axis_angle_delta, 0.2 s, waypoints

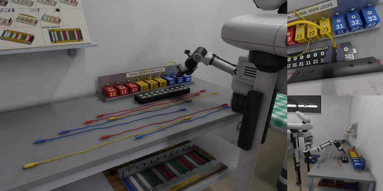R 833 -174 118, 71 1 -71, 0 -100 -1, 11. Base. Camera -209 723 511, 79 -49 -36, -52 -85 0

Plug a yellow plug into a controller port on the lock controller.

position: -0.1 0.0 -2.8; rotation: 0.44 0.81 -0.39 0.2; gripper: 0.0
base: 0.0 0.0 0.0
